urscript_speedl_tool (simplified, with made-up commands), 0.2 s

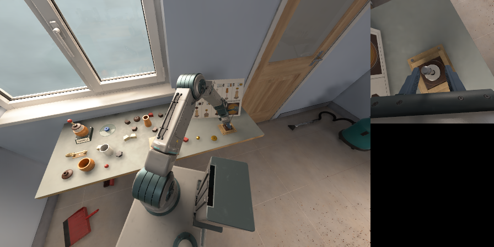R 328 732 577, 50 87 -3, -7 0 -100, 49. Base. Head -78 52. Camera 791, 0 78 62, 100 0 0

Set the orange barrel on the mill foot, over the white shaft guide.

speedl(in_tool([-0.112, 0.000, -0.125, 0.00, 0.00, 0.00]), a=5)
rq_move(97)
set_base([0.000, 0.000, 0.00])
set_head([0.00, 0.00])
